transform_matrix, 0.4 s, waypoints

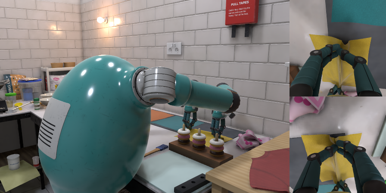R 594 -104 804, -9 1 -100, -100 -1 9, 0, tips 0 -8 145, 12 4 146, -12 5 148. L 592 82 804, -9 2 -100, 100 -2 -9, 0, tips 0 5 145, 12 -2 145, -12 -5 147. Base. Camera -474 -826 1246, 62 76 -19, 77 -63 -2
right matrix: 0.012 -0.996 -0.087 0.594 -1.000 -0.013 0.014 -0.104 -0.015 0.087 -0.996 0.804; gripper: 0.000; thumb: 0.000 -0.008 0.145; index: 0.012 0.004 0.146; middle: -0.012 0.005 0.148
left matrix: 0.025 0.995 -0.094 0.592 1.000 -0.023 0.018 0.082 0.015 -0.095 -0.995 0.804; gripper: 0.000; thumb: 0.000 0.005 0.145; index: 0.012 -0.002 0.145; middle: -0.012 -0.005 0.147
base: 0.000 0.000 0.000

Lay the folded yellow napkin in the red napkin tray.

right matrix: 0.011 -0.996 -0.089 0.594 -1.000 -0.013 0.014 -0.104 -0.015 0.088 -0.996 0.812; thumb: 0.000 0.004 0.139; index: 0.012 -0.005 0.142; middle: -0.012 -0.007 0.142
left matrix: 0.024 0.995 -0.096 0.591 1.000 -0.023 0.018 0.083 0.015 -0.097 -0.995 0.813; thumb: 0.000 -0.007 0.139; index: 0.012 0.006 0.142; middle: -0.012 0.005 0.142
